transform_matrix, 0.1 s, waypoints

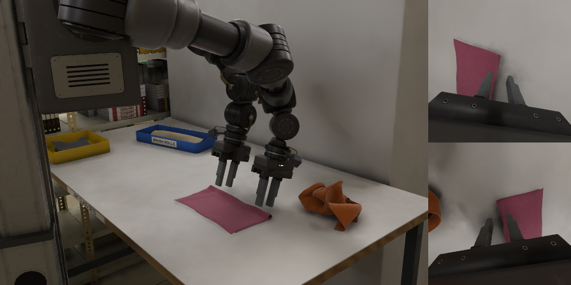R 460 -1 32, -31 -10 -94, -90 -30 33, 31. L 407 170 33, -31 -10 -94, 90 29 -33, 30. Base. Camera 22 -938 514, 29 91 -29, 95 -32 -4
right matrix: 0.314 -0.896 -0.314 0.460 -0.949 -0.297 -0.102 -0.001 -0.002 0.330 -0.944 0.032; gripper: 0.031
left matrix: -0.311 0.898 -0.312 0.407 0.950 0.294 -0.102 0.170 0.000 -0.329 -0.944 0.033; gripper: 0.030
base: 0.000 0.000 0.000

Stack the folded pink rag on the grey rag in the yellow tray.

right matrix: 0.314 -0.935 -0.164 0.469 -0.949 -0.309 -0.054 0.002 -0.001 0.173 -0.985 0.056
left matrix: -0.312 0.935 -0.168 0.416 0.950 0.307 -0.055 0.173 0.001 -0.177 -0.984 0.055
